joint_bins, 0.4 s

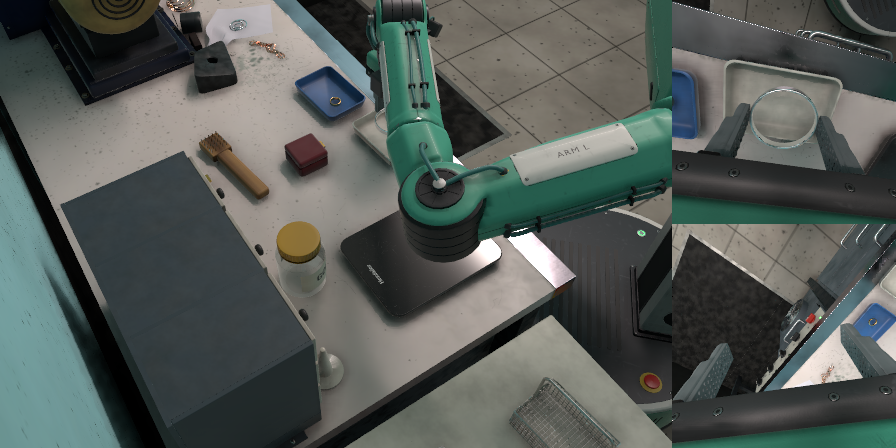R joints 107 49 -83 107 -74 105 -119, 531 -238 302, 0 0 -100, 0 100 0, 110. L joints 78 28 -84 105 80 -93 124, 540 68 63, 0 0 -100, -75 66 0, 67. Torso joints 530. Camera 433 927 893, 15 -58 -80, -97 -22 -2

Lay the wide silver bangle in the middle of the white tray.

128 128 128 128 128 128 128 255 126 128 127 128 126 129 129 133 128
